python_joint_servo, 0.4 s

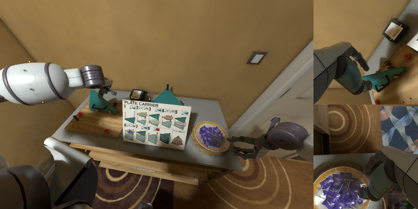R joints 74 72 -87 121 75 -69 162, 523 -287 112, 27 65 -71, -26 -66 -70, 48, tips 21 24 153, 30 92 155, 6 93 155. L joints 133 93 -132 134 34 -87 50, 472 545 277, -11 51 -85, -97 -25 -2, 17, tips 20 -32 153, 30 -83 155, 9 -56 79. Torso joints 557. Base. Head 22 46. Camera 118 30 709, 65 26 -72, 37 -93 0
right.servo_j([1.297, 1.260, -1.513, 2.114, 1.301, -1.203, 2.825])
right.gripper.move(0.048)
right.move_thumb(0.021, 0.024, 0.153)
right.move_index(0.030, 0.092, 0.155)
right.move_middle(0.006, 0.093, 0.155)
left.servo_j([2.316, 1.616, -2.312, 2.340, 0.599, -1.516, 0.880])
left.gripper.move(0.017)
left.move_thumb(0.020, -0.032, 0.153)
left.move_index(0.030, -0.083, 0.155)
left.move_middle(0.009, -0.056, 0.079)
torso.move(0.557)
base.move(0.000, 0.000, 0.000)
head.move(0.384, 0.798)

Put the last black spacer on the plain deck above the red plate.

right.servo_j([1.303, 1.263, -1.508, 2.119, 1.302, -1.207, 2.827])
right.move_thumb(0.022, 0.024, 0.154)
left.servo_j([2.108, 1.894, -2.120, 2.293, 0.544, -1.193, 0.540])
left.move_index(0.029, -0.083, 0.155)
torso.move(0.555)
